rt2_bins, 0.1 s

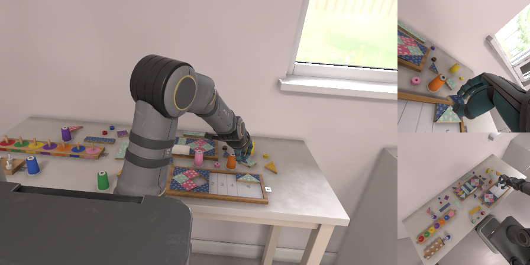R 458 -238 91, 16 -10 -98, 82 -54 19, 19, tips 13 23 104, 20 54 106, 5 56 105. Base. Camera -311 -109 567, 89 2 -46, 6 -100 7

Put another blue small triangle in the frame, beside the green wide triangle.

0 122 118 120 128 128 119 243 128 128 128 128 128 128 128 128 128 128 128 128
